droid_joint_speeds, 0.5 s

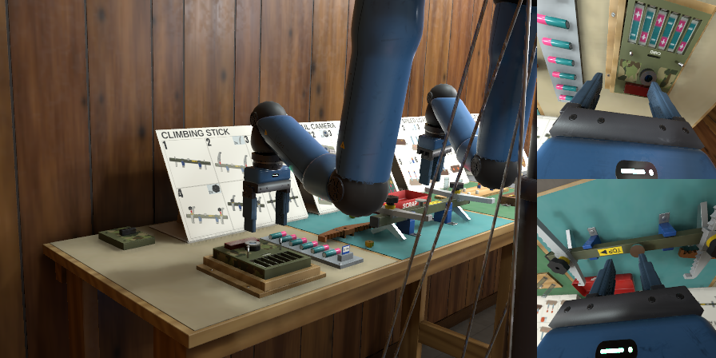R joints 35 -1 122 0 -111 -35, 378 -425 965, 15 -10 -98, 2 99 -10, 42. L joints -13 2 111 0 -112 13, 431 134 918, 1 0 -100, 1 100 0, 80. Torso joints 749. Base. Camera -431 922 1226, 72 -67 -18, -67 -74 2

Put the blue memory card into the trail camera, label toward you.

[0.00, 0.00, 0.00, 0.00, 0.00, 0.00, 0.56, -0.68, -0.16, 0.18, 0.00, 0.01, 0.64, 0.55, 0.000, 0.000, 0.000, 0.000]
